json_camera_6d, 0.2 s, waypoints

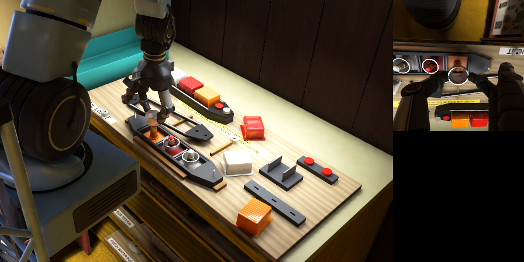R -126 -57 1259, -7 77 63, -67 -51 55, 41, tips 0 -34 175, 30 101 175, 0 31 178, -30 98 175. Base. Camera 827, 4 -80 -60
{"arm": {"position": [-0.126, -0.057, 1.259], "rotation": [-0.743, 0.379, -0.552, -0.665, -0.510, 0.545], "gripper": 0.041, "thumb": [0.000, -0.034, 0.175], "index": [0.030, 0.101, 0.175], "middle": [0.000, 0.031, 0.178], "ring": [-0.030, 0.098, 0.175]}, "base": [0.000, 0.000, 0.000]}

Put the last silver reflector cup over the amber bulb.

{"arm": {"position": [-0.127, -0.048, 1.268], "rotation": [-0.743, 0.383, -0.549, -0.666, -0.501, 0.552], "gripper": 0.027, "thumb": [0.000, -0.025, 0.173], "index": [0.030, 0.107, 0.170], "middle": [0.000, 0.017, 0.174], "ring": [-0.030, 0.097, 0.176]}, "base": [0.000, 0.000, 0.000]}
